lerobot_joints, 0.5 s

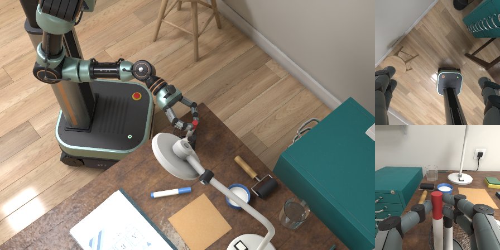R joints -25 1 122 -61 -45 152, 456 -386 156, 74 -62 -26, -63 -77 4, 13, tips 0 -16 145, 12 15 146, -12 14 146. L joints 112 0 1 0 -114 90, 659 238 524, -1 0 -100, 0 -100 0, 126, tips 0 75 145, 12 -74 147, -12 -74 147. Torso joints 723. Camera 478 -1091 1404, -3 49 -87, 100 9 2
{"right_j1.pos": -24.7, "right_j2.pos": 1.0, "right_j3.pos": 121.6, "right_j4.pos": -60.5, "right_j5.pos": -45.5, "right_j6.pos": 152.0, "right_grip.pos": 10, "right_thumb_x.pos": 0.0, "right_thumb_y.pos": -15.8, "right_thumb_z.pos": 145.0, "right_index_x.pos": 11.5, "right_index_y.pos": 14.5, "right_index_z.pos": 146.0, "right_middle_x.pos": -11.5, "right_middle_y.pos": 13.7, "right_middle_z.pos": 146.4, "left_j1.pos": 112.1, "left_j2.pos": 0.0, "left_j3.pos": 1.4, "left_j4.pos": -0.1, "left_j5.pos": -113.7, "left_j6.pos": 90.0, "left_grip.pos": 100, "left_thumb_x.pos": 0.0, "left_thumb_y.pos": 75.2, "left_thumb_z.pos": 145.4, "left_index_x.pos": 11.5, "left_index_y.pos": -74.1, "left_index_z.pos": 146.5, "left_middle_x.pos": -11.5, "left_middle_y.pos": -74.1, "left_middle_z.pos": 146.5, "t1.pos": 723.0}

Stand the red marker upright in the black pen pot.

{"right_j1.pos": -25.6, "right_j2.pos": -0.2, "right_j3.pos": 116.1, "right_j4.pos": -67.2, "right_j5.pos": -42.1, "right_j6.pos": 159.9, "right_grip.pos": 0, "right_thumb_x.pos": 0.0, "right_thumb_y.pos": -15.4, "right_thumb_z.pos": 144.5, "right_index_x.pos": 11.5, "right_index_y.pos": 14.1, "right_index_z.pos": 145.5, "right_middle_x.pos": -11.5, "right_middle_y.pos": 13.2, "right_middle_z.pos": 145.9, "left_j1.pos": 112.1, "left_j2.pos": 0.0, "left_j3.pos": 1.4, "left_j4.pos": -0.1, "left_j5.pos": -113.8, "left_j6.pos": 90.0, "left_grip.pos": 100, "left_thumb_x.pos": 0.0, "left_thumb_y.pos": 75.2, "left_thumb_z.pos": 145.4, "left_index_x.pos": 11.5, "left_index_y.pos": -74.1, "left_index_z.pos": 146.5, "left_middle_x.pos": -11.5, "left_middle_y.pos": -74.1, "left_middle_z.pos": 146.5, "t1.pos": 723.0}
